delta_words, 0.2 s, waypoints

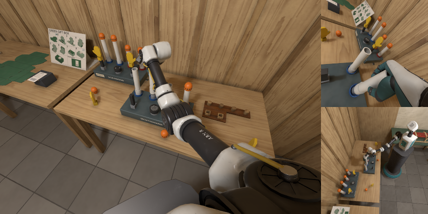R -52 477 666, -1 100 2, -43 -2 90, 27, tips 15 25 124, 21 66 126, 4 67 125, -13 60 121, -28 63 109. Base. Head -25 48. Camera 721, 0 75 66, 100 0 0

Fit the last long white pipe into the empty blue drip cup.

R down 2 close 15t502523493i500484495m500492497r500500500l500500500 B500500500
